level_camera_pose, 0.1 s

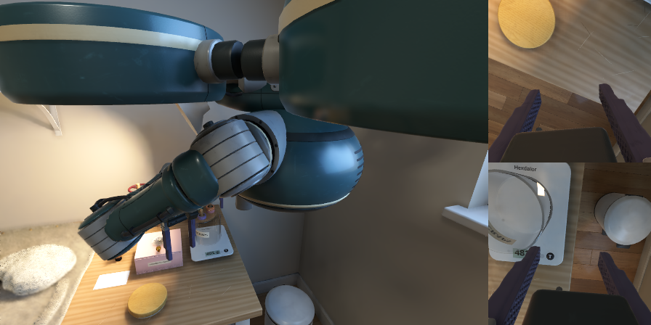R -51 460 875, -1 100 0, 96 1 30, 65. L -174 437 553, 1 100 0, 68 -1 73, 64. Camera 647, 0 30 95, 100 -2 0
R487615469499600500596501530065 L457609388501600500568499573064

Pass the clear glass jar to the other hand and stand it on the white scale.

R495613467499600499596501530065 L457609388500600500568500573064
